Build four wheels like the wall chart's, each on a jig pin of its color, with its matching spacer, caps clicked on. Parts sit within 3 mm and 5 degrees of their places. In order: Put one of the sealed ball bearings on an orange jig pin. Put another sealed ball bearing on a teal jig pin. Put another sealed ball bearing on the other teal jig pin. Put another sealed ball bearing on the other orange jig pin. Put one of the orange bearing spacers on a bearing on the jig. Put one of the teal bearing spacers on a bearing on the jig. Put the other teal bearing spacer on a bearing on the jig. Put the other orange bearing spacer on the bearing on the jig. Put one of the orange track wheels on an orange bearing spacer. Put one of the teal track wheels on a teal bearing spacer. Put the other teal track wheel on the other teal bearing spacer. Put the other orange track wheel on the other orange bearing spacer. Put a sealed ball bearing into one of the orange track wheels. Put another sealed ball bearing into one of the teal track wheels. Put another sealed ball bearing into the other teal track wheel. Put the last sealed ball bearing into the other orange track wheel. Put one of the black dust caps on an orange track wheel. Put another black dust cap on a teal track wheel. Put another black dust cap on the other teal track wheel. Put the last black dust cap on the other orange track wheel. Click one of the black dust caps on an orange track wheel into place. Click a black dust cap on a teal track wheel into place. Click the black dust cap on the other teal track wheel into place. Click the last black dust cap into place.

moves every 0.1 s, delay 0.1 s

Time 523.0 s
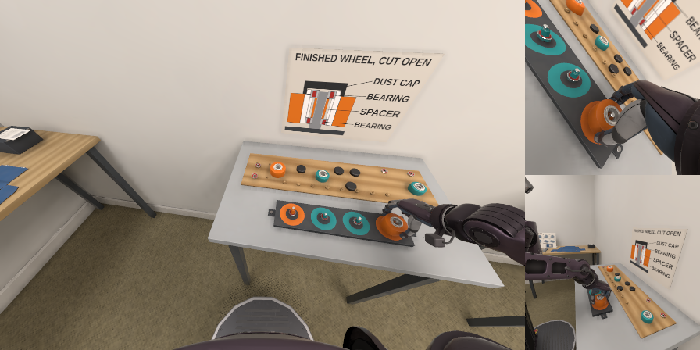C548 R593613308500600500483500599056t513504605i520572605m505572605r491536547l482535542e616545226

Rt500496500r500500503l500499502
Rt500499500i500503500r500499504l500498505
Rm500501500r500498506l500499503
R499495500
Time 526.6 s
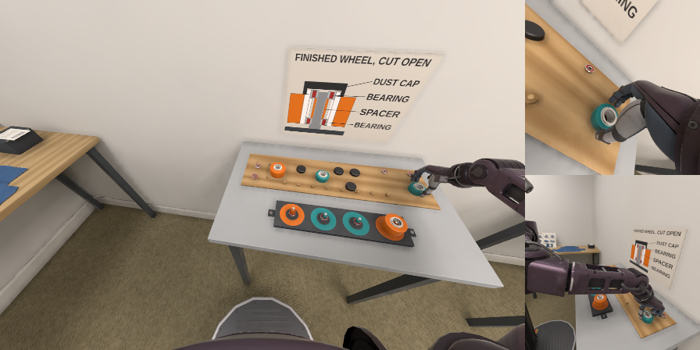C548 R632616343500600500517500598054t513507605i520574605m505574605r492534555l482533550e614557256

Ri500501500
hold
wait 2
Rt500507500i500495500m500495500
hold
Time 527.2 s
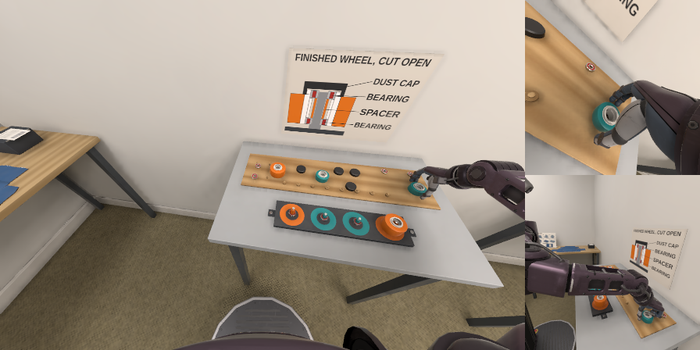C548 R632617342500600500517500598061t513502604i520576605m505576605r492534556l482533550e614557256

Rt500506500i500495500m500495500
Rt500505500i500495500m500495500
Rt500505500i500495500m500495500
Ri500495500m500495500
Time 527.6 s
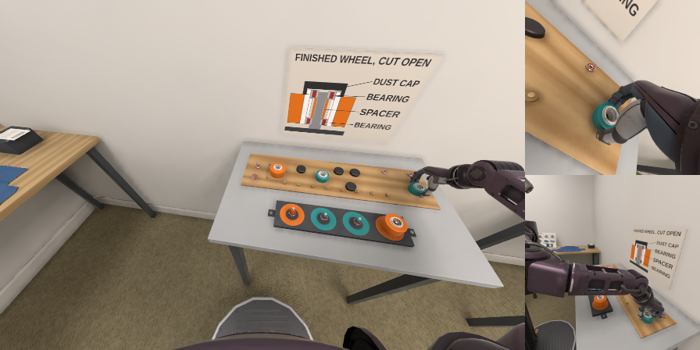C548 R632617342500600500517500598047t513510604i520569605m505570605r492534556l482533550e614557256

Rt500499500i499500500m500495500
Rt500505500i500498500m500498500r500500499
Rt500513499i500495500m500496499r500500498l500500498
Rt501520497i500491499m500494498r500500497
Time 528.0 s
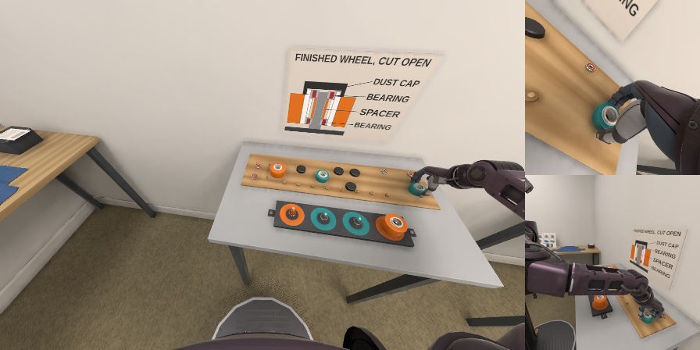C548 R632617342500600500517500598044t513510604i520567605m505566606r492534555l482533550e614557256

R498494500500498500500i499491499m500492498l501500498
R498485500500494500500t502519497i499489499m500490498r500500498l501501498
R490476495501489500500r500500498
R475471487500485500500r500500498l500500498
